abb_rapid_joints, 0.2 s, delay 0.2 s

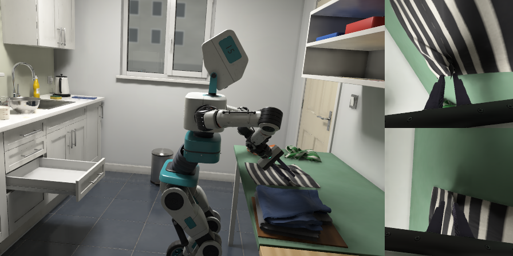R joints 104 36 -130 134 -156 75 27, 489 -148 838, 76 2 -64, -64 -2 -76, 22. L joints 76 41 -101 136 19 -92 -9, 468 139 839, 76 2 -65, -62 32 -72, 22. Torso joints 287. Base. Camera 61 -1625 1353, -5 98 -20, 100 6 7
T_ROB_R: MoveAbsJ [103.9,36.0,-129.8,133.6,-156.3,74.9,27.5], vmax, fine, tool0;
T_ROB_R: g_MoveTo 21.9;
T_ROB_L: MoveAbsJ [76.0,41.2,-101.5,135.8,18.6,-92.3,-9.4], vmax, fine, tool0;
T_ROB_L: g_MoveTo 21.5;
Set_torso [286.8];
Set_base [0.0,0.0,0.0];

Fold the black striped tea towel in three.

T_ROB_R: MoveAbsJ [109.5,38.0,-125.6,141.5,-144.5,77.7,24.9], vmax, fine, tool0;
T_ROB_R: g_MoveTo 24.9;
T_ROB_L: MoveAbsJ [79.2,40.5,-96.3,143.1,30.3,-100.1,-6.7], vmax, fine, tool0;
T_ROB_L: g_MoveTo 25.5;
Set_torso [284.1];
Set_base [-0.2,0.0,0.0];
